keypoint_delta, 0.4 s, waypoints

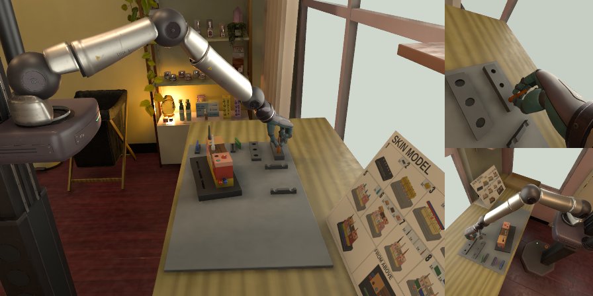R 184 546 1161, 5 100 3, 86 -6 51, 2, tips 16 39 123, 24 57 126, 5 53 124, -10 40 63, -21 39 57. Base. Camera 615, -2 43 90, 100 4 0

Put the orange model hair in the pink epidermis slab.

R492456493505501501496501497t500507498i498490497m501497499r500500496l500501496 B500500500
